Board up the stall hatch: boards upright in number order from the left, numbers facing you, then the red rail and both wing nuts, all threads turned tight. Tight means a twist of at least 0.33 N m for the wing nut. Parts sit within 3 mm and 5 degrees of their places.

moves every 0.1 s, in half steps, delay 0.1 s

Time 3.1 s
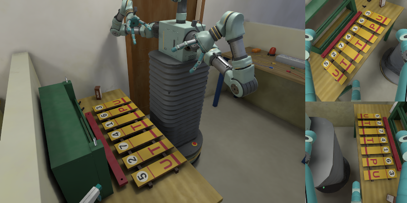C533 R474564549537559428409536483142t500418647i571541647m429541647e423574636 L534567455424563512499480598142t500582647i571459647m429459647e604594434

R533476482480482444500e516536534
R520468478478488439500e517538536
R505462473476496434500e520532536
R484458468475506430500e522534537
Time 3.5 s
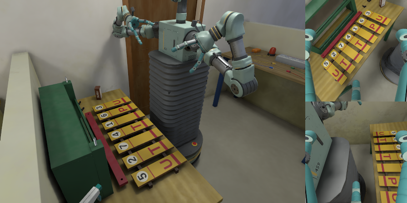C533 R480560545561532428429563468142t500418647i571541647m429541647e426580643 L534567455424563512499480598142t500582647i571459647m429459647e604594434

R460458464476516429500e523528539
R435464460478526427500e524526540
R501496504500500500500
hold
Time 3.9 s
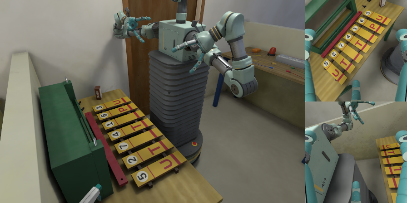C533 R479556543564518425439572465142t500418647i571541647m429541647e428582646 L534568455423563512499480598142t500582647i571459647m429459647e604594434

hold
hold
R501498501
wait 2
L498498504
L494500506501502501500
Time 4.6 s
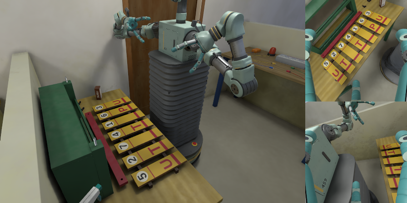C533 R479556543564517425440572466142t500418647i571541647m429541647e428582645 L534567455424563512499480598142t500582647i571459647m429459647e604594434

L490500507504504502500
L484502509506508503500
L480502511506510503500
L473502515507510504500
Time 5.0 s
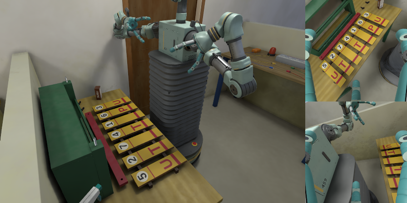C533 R479556543564517425440572466142t500418647i571541647m429541647e427582645 L532568456423562516502478598142t500582647i571459647m429459647e603595434

L468502519510512505500e486512497
L463502522514514506500e487512498
L458504526515516507500e486514500
L454504530518518508500e479518498
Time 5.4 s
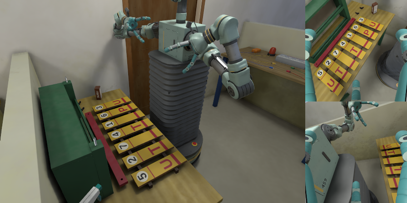C533 R479556543564517425440572466142t500418647i571541647m429541647e427582645 L527569459423559524509473596142t500582647i571459647m429459647e600596434

L451502535521520508500e475518496
L448500541525520509500e469520496
L445498547528522509500e469522496
L442496552532522511500e465524498
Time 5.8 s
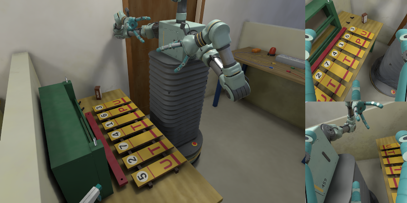C533 R479556543564517425440572466142t500418647i571541647m429541647e428582645 L517569465425551542522461589142t500582647i571459647m429459647e596600433

L440494556537522509500e462524498
L439492561541524508500e459526497
L439488563546524508500e455526499
L439484566549524508500e453526500
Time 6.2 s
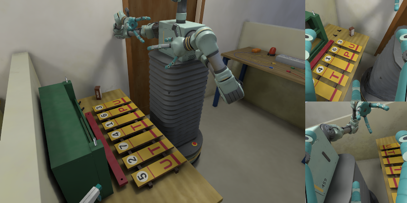C533 R479556543564517425440572466142t500418647i571541647m429541647e428582645 L509568474428539558534446577142t500582647i571459647m429459647e591602433

L437480568554522504500e452526499
L437478568557522502500e450524500
L436476569561520497500e448524500
L436476566564518495500e445524503
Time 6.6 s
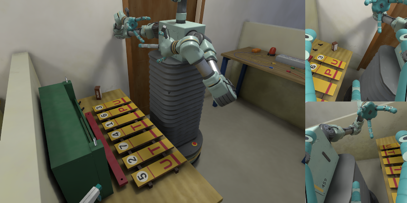C533 R479556543564517425440572466142t500418647i571541647m429541647e428582645 L499565485436518575543428554142t500582647i571459647m429459647e584606433

L435476565567516489500e443524504
L430478560570516483500e440522504
L425484557571514479500e439520505
L421492553571510474500e438518507
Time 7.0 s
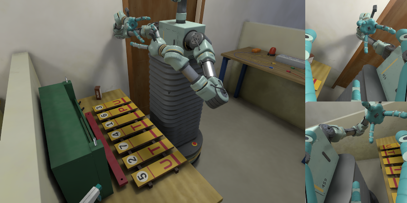C533 R479556543564517425440572466142t500418647i571541647m429541647e428582645 L488561495445492583542411519142t500582647i571459647m429459647e575609433

L415502550570508467500e438516507
L411514549568506461500e436514508
L405528548565502455500e436512511
L404546550561500448500e436510511
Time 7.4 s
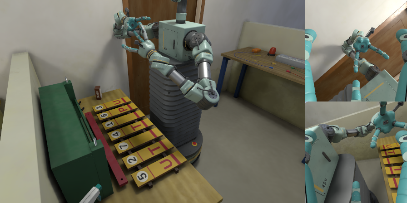C533 R479556543564517425440572466142t500418647i571541647m429541647e428582645 L474561503445470578525405481142t500582647i571459647m429459647e565612434

L402562551557496444500e435506512
L398566550554494441500
L395558547551490443500
L393550547547486445500
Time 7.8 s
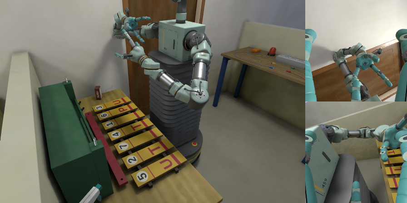C533 R479556543564517425440572466142t500418647i571541647m429541647e428582645 L458570510434465567497413451142t500582647i571459647m429459647e554613436

L397552548541484445500e402482519
L401562553533482441500e399476521
L409576556523482440500e402472524
L419590557514480440500e403466526
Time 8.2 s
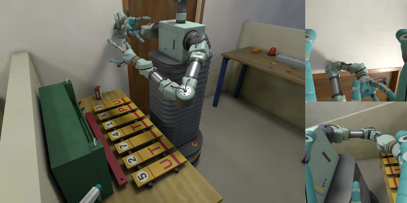C533 R479556543564517425440572466142t500418647i571541647m429541647e428582645 L439581518418476552475433430142t500582647i571459647m429459647e535611440

L433602555506478439500e407460527
L446612551497478442500e412458529
L459616544490476443500e416454530
L471618536482476446500e418452533
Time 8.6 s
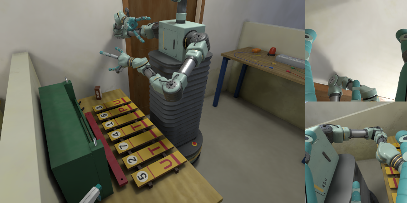C533 R479556543564517425440572466142t500418647i571541647m429541647e428582645 L428599526409504542464445425142t500582647i571459647m429459647e521605445

L482616528474476450500e423450535
L492614518467478454500e427450536
L501608513463478458500e430452539
L508598506459480462500e431454546
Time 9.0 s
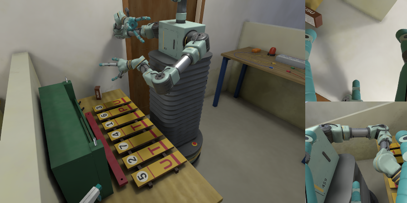C533 R479556543564517425440572466142t500418647i571541647m429541647e428582645 L426616529409530529459445428142t500582647i571459647m429459647e512600449

L511588500454482466500e435454545
L516576493453484470500e439454546
L517566486451486475500e445458547
L519554482451488477500e451458544
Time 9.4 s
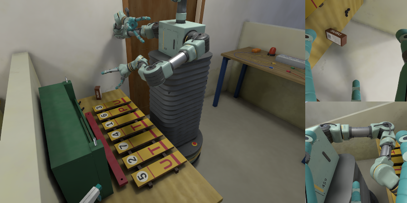C533 R479556543564517425440572466142t500418647i571541647m429541647e428582645 L428632528414551511454436438142t500582647i571459647m429459647e502593456

L518544478452490482500e456464544
L516534476452492485500e461466543
L515524475455492487500e465466539
L513516476458494490500e469470537
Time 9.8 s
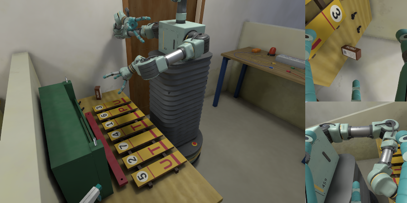C533 R479556543564517425440572466142t500418647i571541647m429541647e428582645 L431639524420559492451427453142t500582647i571459647m429459647e494587463

L511510476462494492500e474474533
L510506479466496493500e479480528
L509502480470498495500e482480525
L507500485475498496500
